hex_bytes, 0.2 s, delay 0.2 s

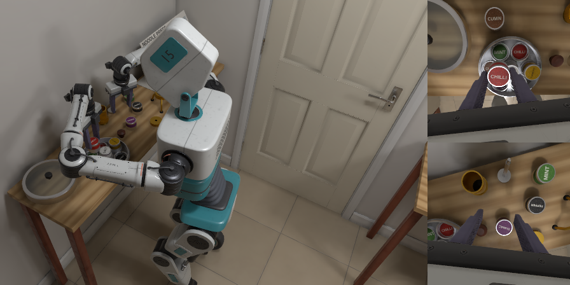R -327 1192 1343, -12 98 13, 78 1 63, 70. L -402 1177 1101, 0 100 -1, 35 1 94, 49. Base. Camera 1305, 6 72 69, 100 -9 0

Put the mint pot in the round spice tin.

96F9C0863821760678745868924869800800800AC7800800800
